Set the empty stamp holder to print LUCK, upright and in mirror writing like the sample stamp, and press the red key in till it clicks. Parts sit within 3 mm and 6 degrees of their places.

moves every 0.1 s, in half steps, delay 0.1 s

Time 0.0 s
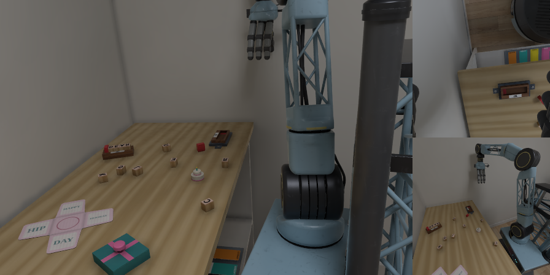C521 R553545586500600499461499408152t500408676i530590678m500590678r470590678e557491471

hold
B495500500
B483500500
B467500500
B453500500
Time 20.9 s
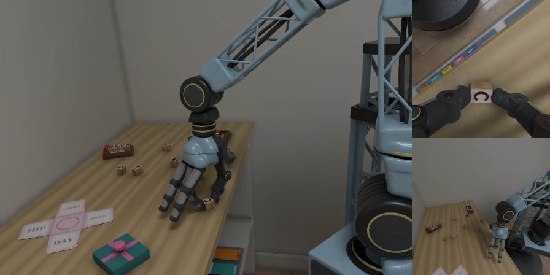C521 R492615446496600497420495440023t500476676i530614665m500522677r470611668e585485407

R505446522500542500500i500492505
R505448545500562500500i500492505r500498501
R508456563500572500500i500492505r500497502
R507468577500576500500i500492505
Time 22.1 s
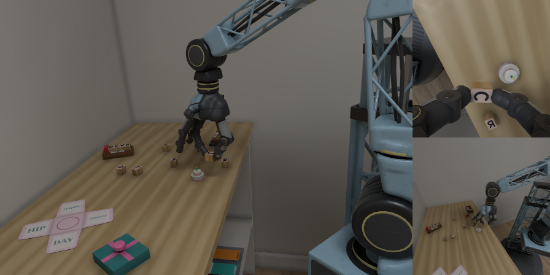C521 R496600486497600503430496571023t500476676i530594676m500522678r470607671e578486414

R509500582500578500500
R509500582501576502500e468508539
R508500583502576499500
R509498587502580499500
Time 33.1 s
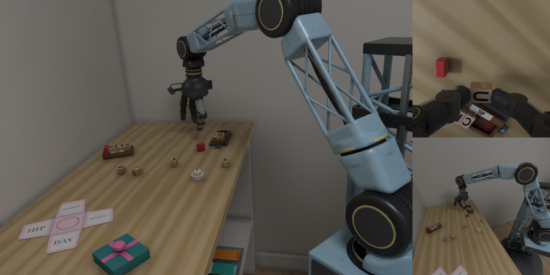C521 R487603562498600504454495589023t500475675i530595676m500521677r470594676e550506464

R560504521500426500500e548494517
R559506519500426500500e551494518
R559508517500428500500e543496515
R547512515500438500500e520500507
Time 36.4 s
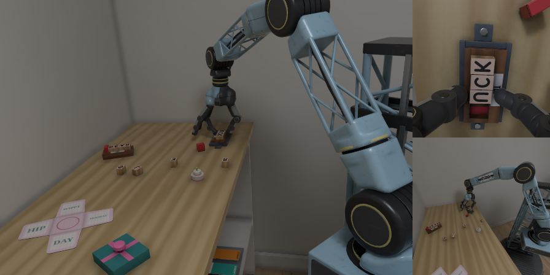C521 R506615568496600501402496522036t500469676i530604672m500528678r470603671e553507467

R500496500i500515489m500501501r500515489
R500486500i500510492r500511492
R499472496i500507494m500499500
R483452483500490500500r500504497
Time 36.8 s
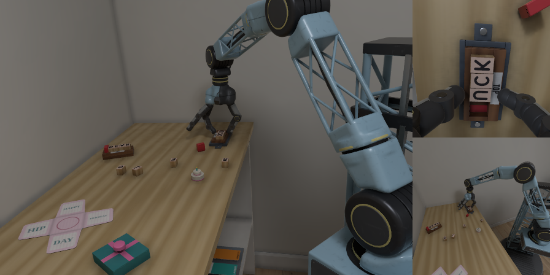C521 R506612567496600501402496522041t500467676i530622659m500531678r470623658e553507466

R463438467500478500500r500501499
R434444444500466500500
R414462427500462500500
R402478417500460500500r500502498
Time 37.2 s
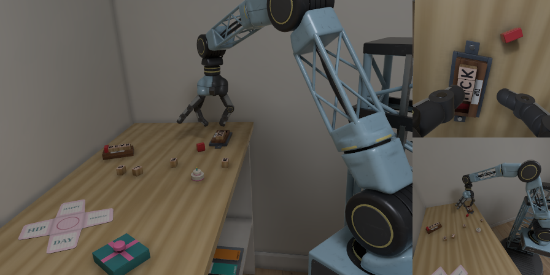C521 R494602557495600500400495501040t500467676i530624657m500530678r470622659e553503460

R401484415500458500500
R401494415500458500500r500504496
R400498413500458500500
R401498415500460500500
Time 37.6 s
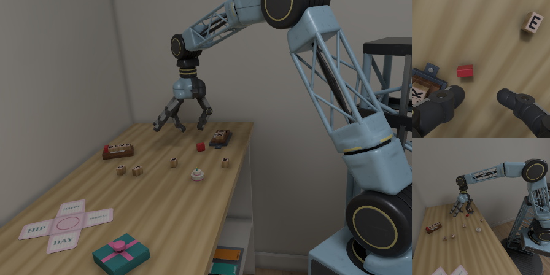C521 R476600542496600499403496475040t500467676i530624657m500530678r470622659e550502455

R399498416498460501500
R399502416498460501500
R401506415500458500500r500504496
R403510414500458500500e466512496
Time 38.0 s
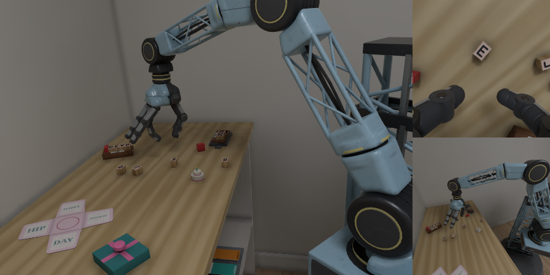C521 R456600525496600498414496448040t500467676i530624657m500530678r470622659e543503452

R404514418499460503500e463516500
R418520431499466503500e466518501
R437526446500472500500
R463526467500482500500
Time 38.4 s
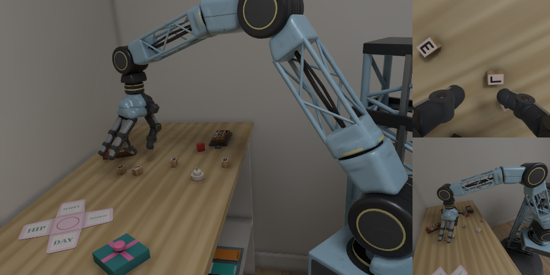C521 R436604508497600497433496426040t500467676i530624657m500530678r470622659e534507451

R483522483501490502500
R496514495499496503500
hold
hold
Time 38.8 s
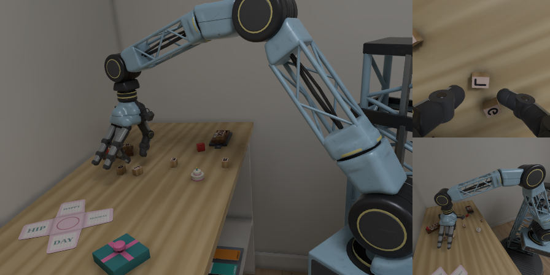C521 R434608506497600496437495423040t500467676i530624657m500530678r470622659e532508451

R500498500500500500500
R500500500
R500512500
R502526499
R502538499
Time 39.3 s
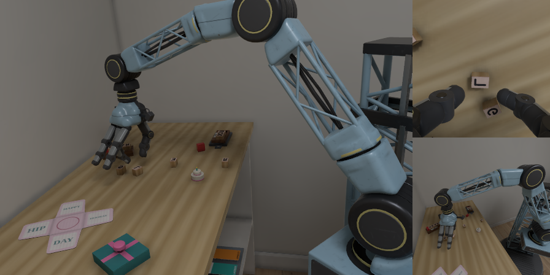C521 R434609506497600496437495423040t500467676i530624657m500530678r470622659e532509452

R502542499
R500534500
R500520500
R500508500
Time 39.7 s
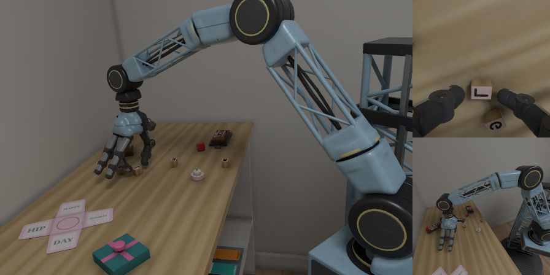C521 R434616506497600496437495423040t500467676i530624657m500530678r470622659e531510453

hold
hold
R502500499
Rt500502500m500499500r500503497
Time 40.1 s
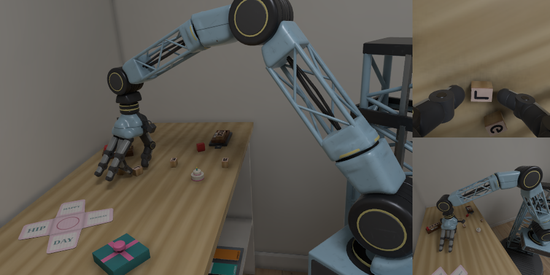C521 R434617506497600496437495423040t500467676i530624657m500530678r470622659e531510453

R502502499t500505500m500496500
R500504500
Rt500505500m500496500r500503497
Rt500505500m500496500
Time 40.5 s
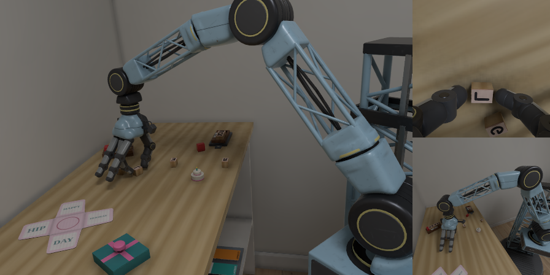C521 R434618506497600496437495423032t500471676i530624657m500527678r470621660e531510453

Rt500505500m500496500
Rt500505500m500496500
Rt500505500m500496500
Rt500502499m500498499
Rt500504498i500497503m500492497r500502498
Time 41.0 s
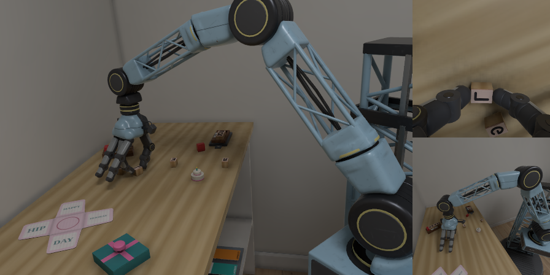C521 R434618506497600496437495423025t500476676i530624657m500524678r470621661e531510453

Rt500507497i500493506m500487495r500497502
R500498500t500508497r500494505
R500484500i500492506m500487496r500493505
R503466503i500492506r500495504
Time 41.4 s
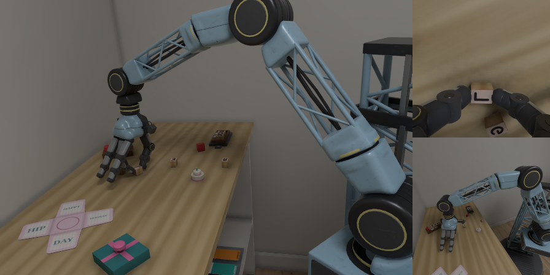C521 R434618506497600496437495423023t500476675i530619662m500523677r470615665e531510453

R517442515500510500500i500492506r500496503
R534428531500522500500i500492505r500494504
R562432557500534500500i500492505r500497502
R587450577500540500500i500492505
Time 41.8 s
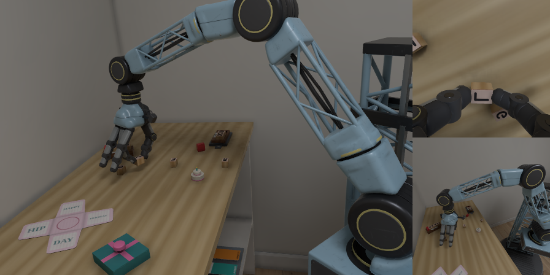C521 R439605510496600497429495430023t500476675i530609669m500523677r470608670e536506451

R599472591500542500500i500492505r500499501
R602482593500540500500
R600492593499540498500
R603496594499542498500r500501500
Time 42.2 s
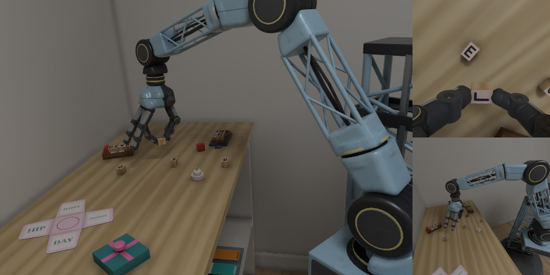C521 R456600526495600498414495450023t500476675i530601674m500523677r470607671e543503452

R603500594500542500500e532500526
R603500594500542500500e531500529
R605502594500540500500e525504531
R600506593499540498500e519508531
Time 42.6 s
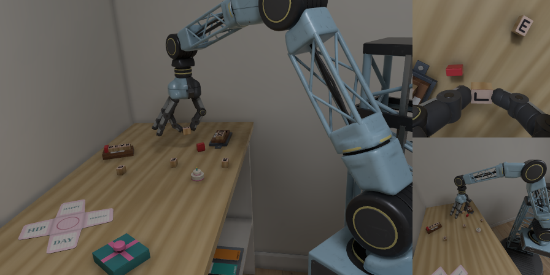C521 R480599548495600499402495481023t500476675i530600675m500523677r470607671e550503458

R602508593502542499500e518512534
R599512590502540499500
R584520576502534499500
R563526559500528500500
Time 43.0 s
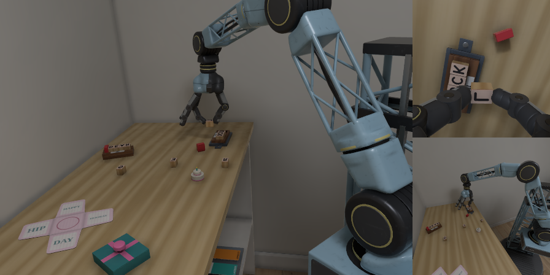C521 R498601564495600500400495507023t500476675i530600675m500522677r470607671e553505464

R536528535500518500500
R520524518502512499500
R506514504
hold
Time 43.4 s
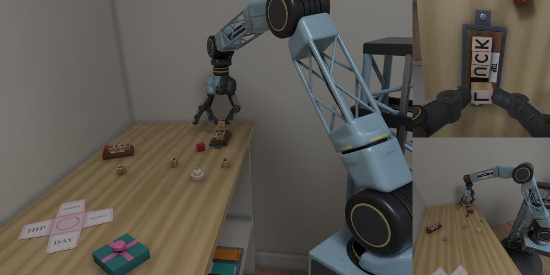C521 R508607573495600501403495522023t500476675i530600675m500522677r470607671e554508469

hold
hold
R499506498
R499512498
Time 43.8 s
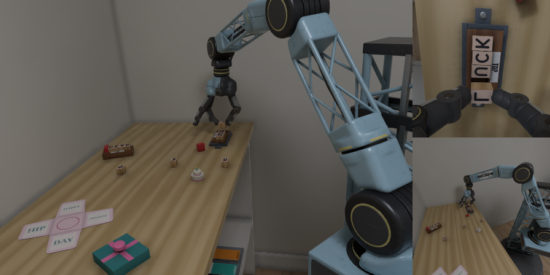C521 R508607573495600501403495522023t500476675i530600675m500522677r470607671e554508468

R500520500
R500524500
R502522499
R501518497
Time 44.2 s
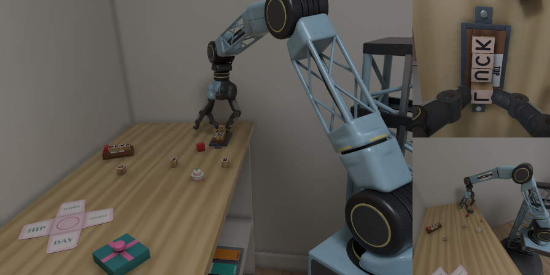C521 R508612573495600501403495522023t500476675i530600675m500522677r470607671e553509469

R501512497
R499510496
R499506496
hold
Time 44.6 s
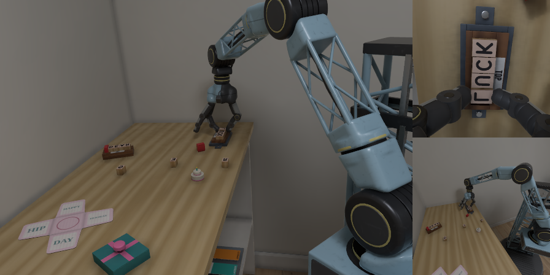C521 R507614572495600501403495522023t500476675i530600675m500522677r470607671e553509469

hold
R499502498t500506498m500491497
R499504498t500502499m500497499r500501500
Rt500499500m500501500
hold
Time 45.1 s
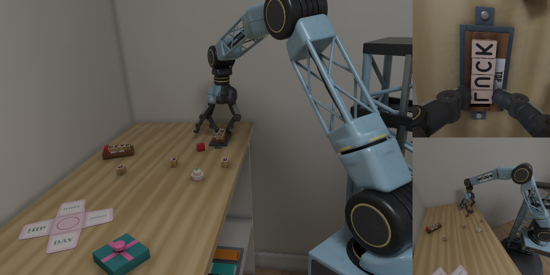C521 R507615572495600501403495522025t500476675i530600675m500524677r470606671e553509469

Rt500499500m500501500r500501500
Rt500499500r500498501
Rt500497500m500503500r500499501
Rt500492500i500508495m500506500r500505497
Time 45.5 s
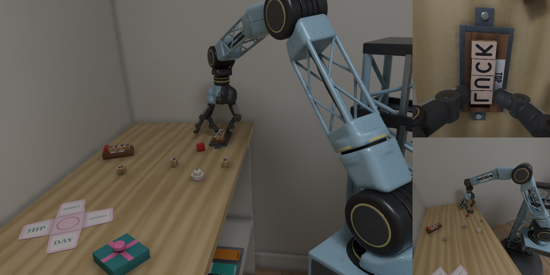C521 R507615572495600501403495522028t500474676i530600675m500525678r470604673e553509469

Rt500493500i500514491r500515489
Ri500515490r500512491
R500498500i500515489r500508494
R502488499i500513490r500513489
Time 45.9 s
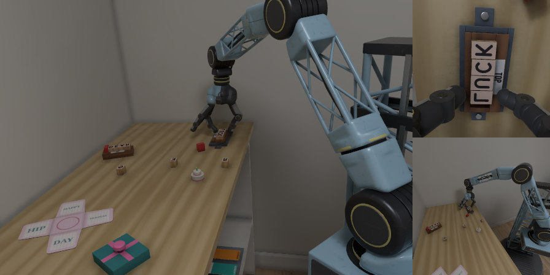C521 R507615572495600501403495522040t500467676i530615665m500530678r470612667e553509469

R499476498500498500500
R490456487500490500500r500510492
R478444472500478500500i500502498r500507493
R460450445500466500500r500505496
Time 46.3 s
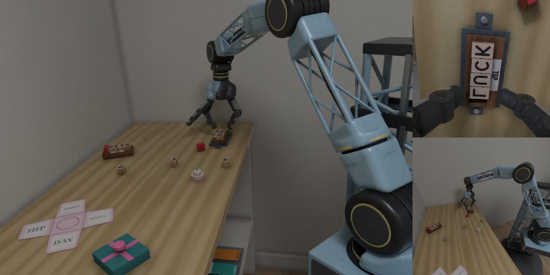C521 R506609571495600501402495518040t500467676i530623658m500531678r470622660e553508468

R446470425499458498500i500501499r500502498
R434488412499454498500
R434498412500454500500
R446504425500462500500
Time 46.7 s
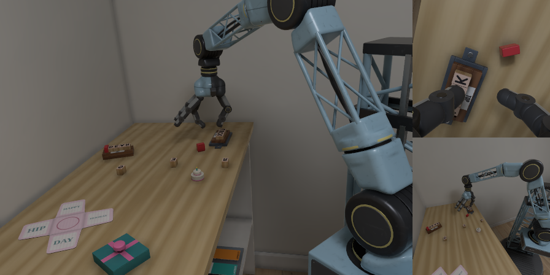C521 R493603553495600500401495484040t500467676i530625657m500531678r470625657e554502458

R456508440498470501500
R472512462498480501500
R485514480498486501500
R494508491
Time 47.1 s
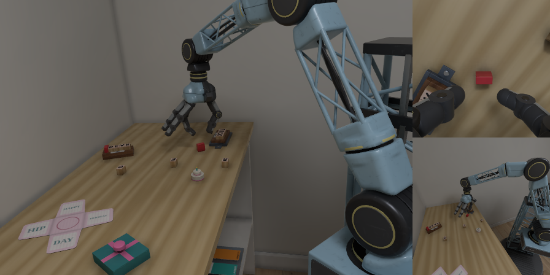C521 R487605544495600499406495467040t500467676i530625657m500531678r470625657e553501455

hold
hold
hold
R498514501
R498528501
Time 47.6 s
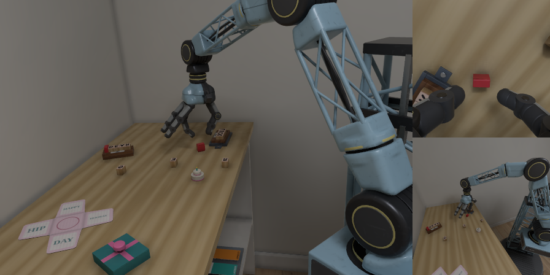C521 R486606544495600498406495467040t500467676i530625657m500531678r470625657e553501455

R498542501500498500500
R498542501
R500534500e499506513
R500520500e501504508
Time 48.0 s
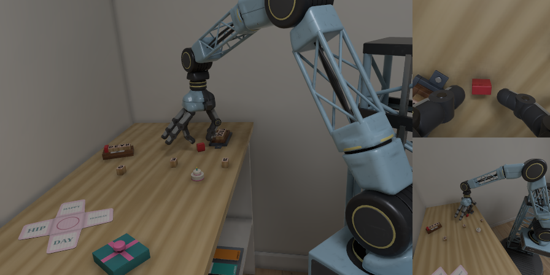C521 R486614544495600498406495466040t500467676i530625657m500531678r470625657e552503457

R500508500e501502504
hold
hold
hold
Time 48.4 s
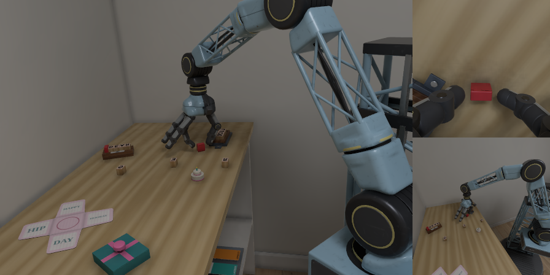C521 R486616544495600498406495466040t500467676i530625657m500531678r470625657e552503458

R502502499t500501500m500499500
R503504501t500504500m500496500
hold
Rt500504500m500496500
Rt500504500m500496500
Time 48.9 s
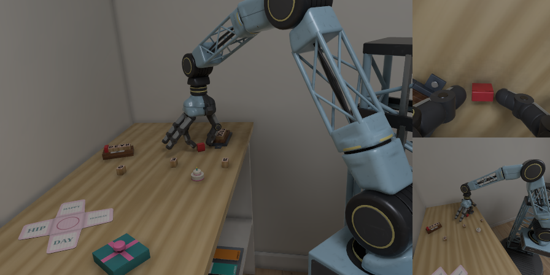C521 R486616544495600498406495466033t500470676i530625657m500527678r470625657e552503458

Rt500504500m500496500
Rt500504500m500496500
Rt500504500m500496500
Rt500504500m500496500
Rt500501499i500499501m500497499r500499501
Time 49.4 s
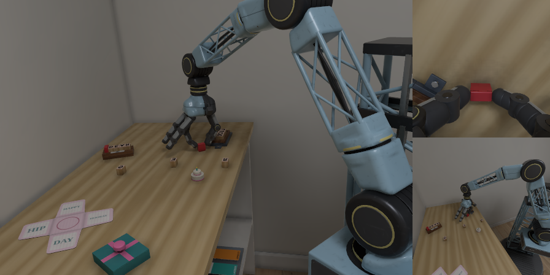C521 R486616544495600498406495466025t500475676i530625657m500523678r470625657e552503458

R500498500t500504498i500495504m500492497r500495505
R499486498t500507497i500493506m500487495r500493506
R501470502500502500500i500493506m500488496r500493506
R510448515500512500500t500508498i500492506r500492506
R525438535500524500500i500492506r500492506
